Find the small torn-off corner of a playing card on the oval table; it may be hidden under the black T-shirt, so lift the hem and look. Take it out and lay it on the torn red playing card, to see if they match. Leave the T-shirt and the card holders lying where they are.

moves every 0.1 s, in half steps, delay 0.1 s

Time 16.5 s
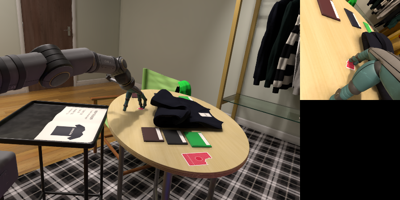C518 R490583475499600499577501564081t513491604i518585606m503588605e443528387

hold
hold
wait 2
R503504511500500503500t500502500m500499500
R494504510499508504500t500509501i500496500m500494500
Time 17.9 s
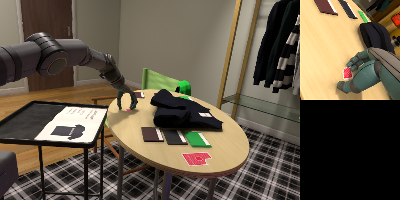C518 R479583473495600498591505542033t513519605i518566605m503562605e440521388

R476504497500522503500t500502500i500495500m500496500
R477504496499522504500t500500499m500499500
R477504496497522503500t500506498i500496499m500497499
R476504494497522503500t501513497i500491498m500495499
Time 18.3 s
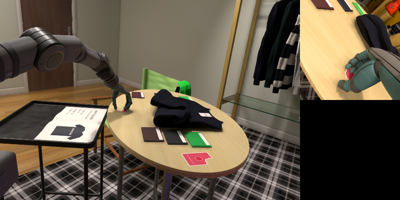C518 R475583471493600499595507530028t513520604i518561605m503559605e438519388

R476504494499522501500t501517495i500488497m500494498
R478502494500520503500t501513497m500495499
R481502494499520501500t499491502i500505501m500503501
R487504496499514501500t499487504
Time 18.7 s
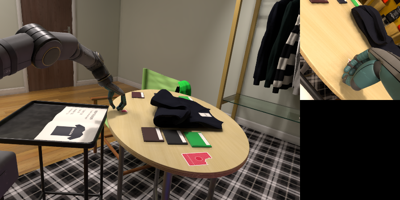C518 R469583468492600499599508515006t514534601i518550603m503553604e435516389

hold
Ri500503501
hold
hold
hold
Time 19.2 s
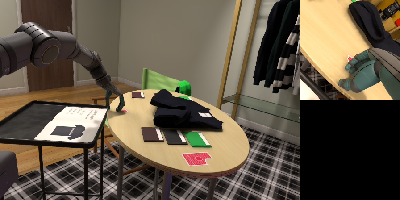C518 R468583468492600499599508512024t513521604i518557605m503558605e435516389

hold
R502504507
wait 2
R509496508
R519490509
R538490512500500497500
R550496513
R546506514500498497500
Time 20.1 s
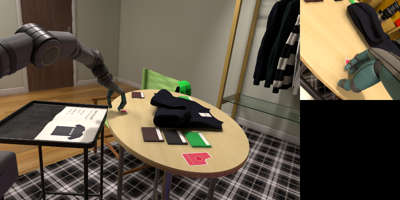C518 R471581468492600499599508512024t513521604i518558605m503558605e435517390

R532514512
R516516512
R508516509
R502512510
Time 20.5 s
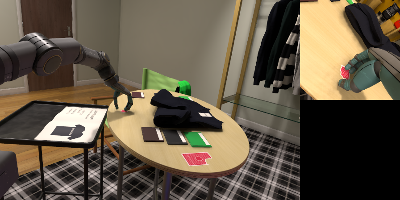C518 R477582469493600499599507512024t513521604i518558605m503558605e435522391

R498508509
R485506505
R473506503499500501500
R463506499e505452486
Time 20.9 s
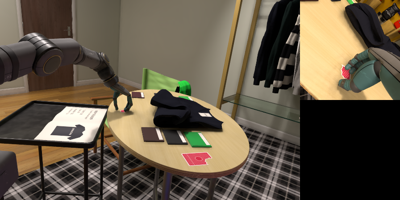C518 R476583469494600500599506513024t513521604i518558605m503558605e435521391

R457506500499500504500e501452484
R457506500e498456487
R462506501
R475508501
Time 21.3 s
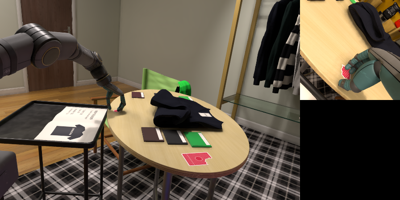C518 R468583468493600499599507513024t513521604i518558605m503558605e435516389

hold
hold
hold
R495510503501500487500
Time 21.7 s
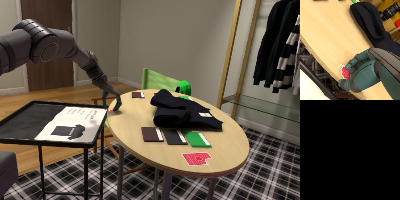C518 R465583468492600499599508513024t513521604i518558605m503558605e434514389

R485512502501500472500i500499500
R480514501502500462500i500499501
R480516501505500459500
R483516501505500459500
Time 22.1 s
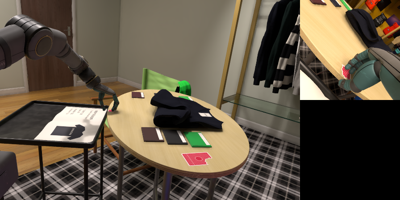C518 R463583467511599501599489512025t513521605i518559606m503558605e430512390

R483518501505500459500i500497499
R485518502505502459500i500496499
R486518504505502459500
R487518502505500459500i499497499
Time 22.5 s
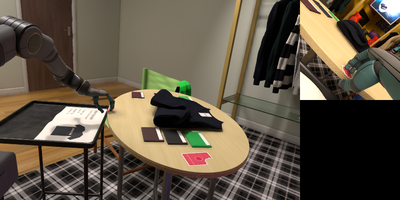C518 R460585467541591505591459511025t513521605i518558606m503559605e420514394

R490518502505500459500m500498500e463526515
R492518503505500459500e465534515
R495518503505500459500
R495518503505500459500m500497500
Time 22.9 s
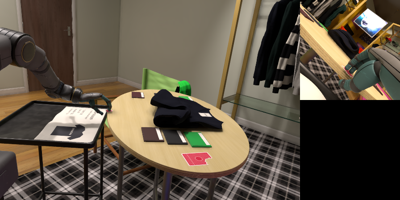C518 R459586467561579507578438509025t513521605i517557605m503559605e415520396

R497516503503500460500t500503500i500499500m500496500
R499512504503500473500i500498500m500498500
R502506504m500498499
R504502504t500502500i500497500
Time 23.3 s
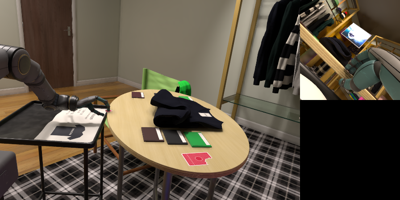C518 R459587467577563509563422508022t513524605i517558605m503558606e410530398

Rt500502499m500498499
R503500505t500501500m500498500
R503500505t500504500i500494500m500495500
R502500504t500503500
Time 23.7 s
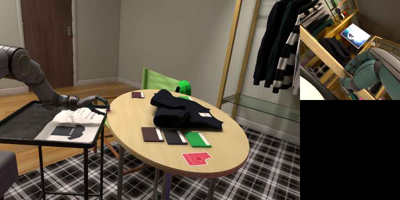C518 R459586467577563509563422508017t513525604i517555606m503555605e410530398

R503502503t500504500i500494500m500495500
R502502504t500504500i500493499m500495500
Ri500493499m500495500
Rt499504500i500493499m500495500
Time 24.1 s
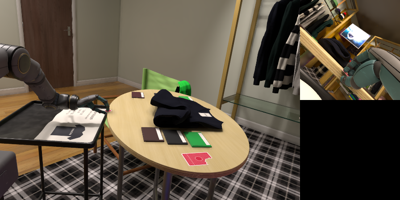C518 R460586467577563509563422507007t513530604i517549606m503550605e410529398

Rt499504500i500493500m500494500
Rt500504500i500493499m500494499
R502508504t500505500i500496499m500493499
R500506503t500505500i500498499m500497499
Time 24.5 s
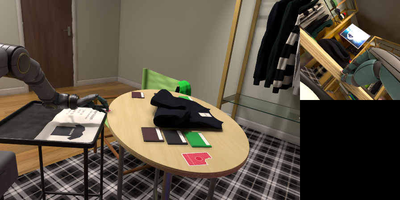C518 R460585467577563509562422507001t513532605i518545606m503547607e410529398

R497502503t500506500i500499499
R493494502t500508499
R492484503t500506498i500492498m501495498
R495468503t501507498i500491497m501494498
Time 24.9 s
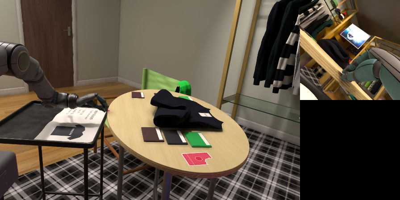C518 R458583467577563509563422507000t512535606i518544606m503546606e409526398

R497460503
R500470503
hold
hold
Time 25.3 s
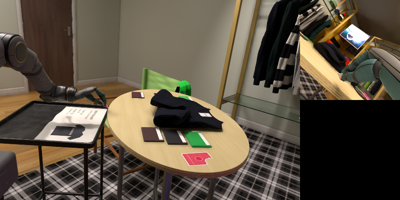C518 R458577466577563509563422507000t513534606i519542606m504544606e409521397

hold
R524488482500502500500
R549474460499506501500
R569462444500510503500
R576464436499512504500e534422468
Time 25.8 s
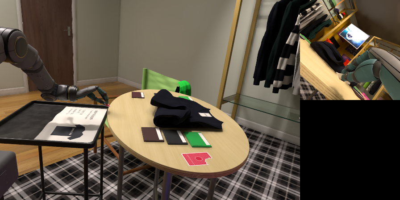C518 R461574463577563508563423507000t512534606i519543606m504543606e411516396

R581468430499512504500e535426464
R585474426499514504500e533434463
R590480423500514503500e530444463
R592486421502514504500
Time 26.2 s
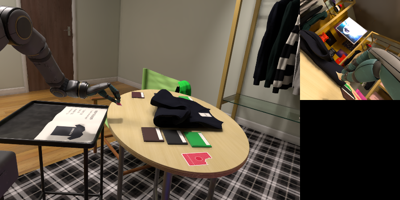C518 R478567447576565501565424501000t512534606i519543606m504543606e419502389

R593492420500514506500
R592494421499514504500
R592498421499514504500
R592502418499514504500
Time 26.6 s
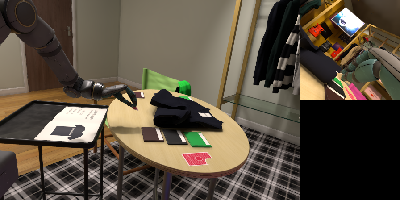C518 R496565431574567495567426495000t512534606i519543606m504543606e426497383

R592508418500514506500
R593512420502514504500
R592516421502514504500
R593518420500514503500
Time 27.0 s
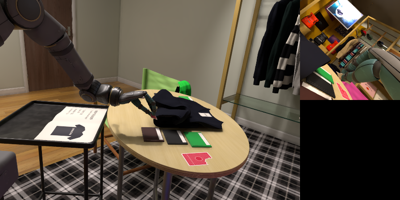C518 R511566417571569489569428490000t512534606i519543606m504543606e431496380

R592520421499514504500
R590524423499512504500e541504475
R585528426502512504500
R578530433502510504500
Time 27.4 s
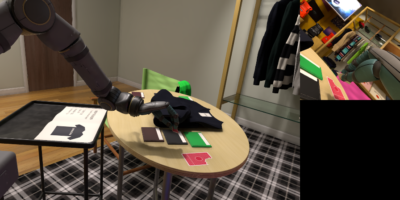C518 R528569401568571483569430483000t512534606i519543606m504543606e439498377

R570530442500510503500
R560528451500508503500
R538520470
hold
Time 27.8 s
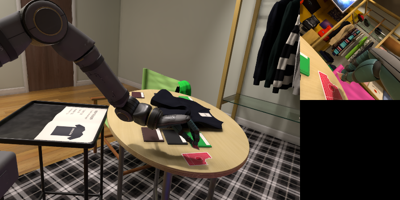C518 R541574389565573479569431478000t512534606i519542606m504543606e446503375

hold
hold
R505514507500502500500
R507522507
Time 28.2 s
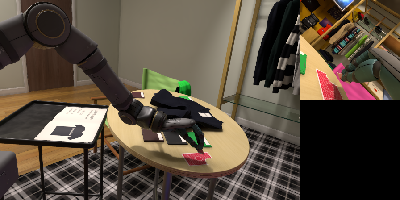C518 R543575387565573479570432477000t512534606i519542606m504543606e448505375

R507526507
R507524507
R505522507
R505522507i499494498m500497499
